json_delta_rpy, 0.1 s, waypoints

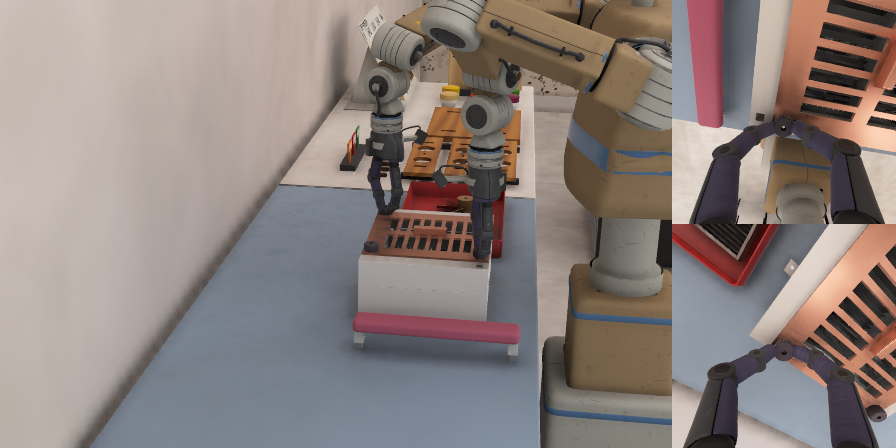R 446 -97 922, 0 0 -100, -58 81 0, 17, tips 0 -17 145, 0 17 146. L 258 92 921, -1 0 -100, 23 -97 0, 16, tips 0 16 145, 0 -17 145. Base. Camera 226 1775 1576, 16 -93 -35, -99 -17 0

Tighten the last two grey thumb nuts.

{"right": {"position": {"x": 0.2, "y": -0.1, "z": 1.1}, "rotation": {"roll": -0.1, "pitch": 0.1, "yaw": -51.5}, "grip": 0.02, "thumb": {"thumb_x": 0.0, "thumb_y": 21.6, "thumb_z": -10.5}, "index": {"index_x": 0.0, "index_y": -32.4, "index_z": -16.5}}, "left": {"position": {"x": 1.1, "y": 0.5, "z": 2.1}, "rotation": {"roll": 0.0, "pitch": -0.4, "yaw": -51.5}, "grip": 0.01, "thumb": {"thumb_x": 0.0, "thumb_y": -28.9, "thumb_z": -16.0}, "index": {"index_x": 0.0, "index_y": 42.6, "index_z": -27.5}}, "base": {"forward": 0.2, "left": 0.0, "turn_left": 0.0}}
